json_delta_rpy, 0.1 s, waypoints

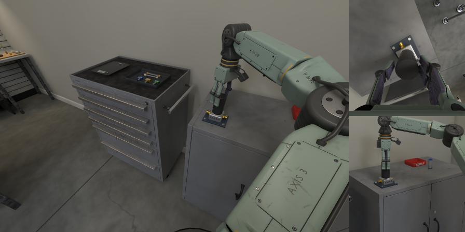R 807 1 118, 0 0 -100, -79 62 0, 60. Camera 237 27 459, 73 24 -64, 31 -95 0

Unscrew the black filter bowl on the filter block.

{"arm": {"position": {"x": 0.0, "y": -0.1, "z": -7.0}, "rotation": {"roll": 0.0, "pitch": 0.0, "yaw": -0.4}}}
